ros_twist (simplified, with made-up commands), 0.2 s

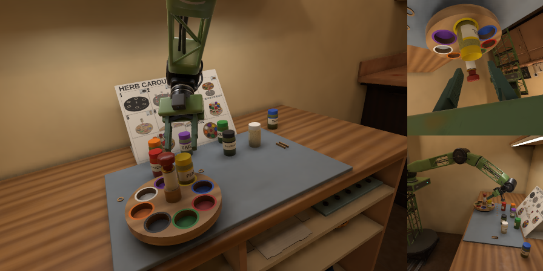R 958 -145 150, -66 38 -64, -50 -87 0, 52. Base. Camera 511 -13 372, 85 -37 -39, -44 -89 -11

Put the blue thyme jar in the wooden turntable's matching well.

twist: {linear: {x: -0.002, y: 0.000, z: 0.027}, angular: {x: 0.00, y: 0.00, z: 0.00}}
gripper: {position: 0.051}
cmd_vel: {linear: {x: 0.000, y: 0.000}, angular: {z: 0.00}}
